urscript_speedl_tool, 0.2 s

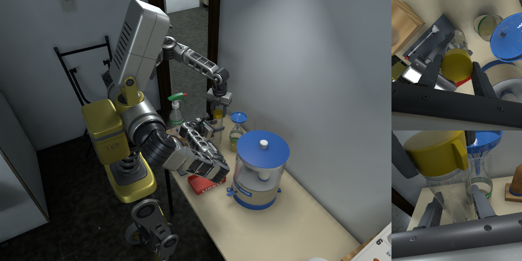R 107 967 1084, 76 34 55, 59 0 -81, 47. L 102 884 1080, 0 100 1, 92 1 -40, 49. Base. Camera 1151, -1 68 73, 100 1 0

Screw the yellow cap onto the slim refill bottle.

speedl(in_tool([0.000, 0.000, 0.000, 0.00, 0.00, 0.00]), a=5) # right
rq_move(167) # right
speedl(in_tool([0.000, 0.000, 0.000, 0.03, 0.02, 1.32]), a=5) # left
rq_move(161) # left
set_base([0.000, 0.000, 0.00])
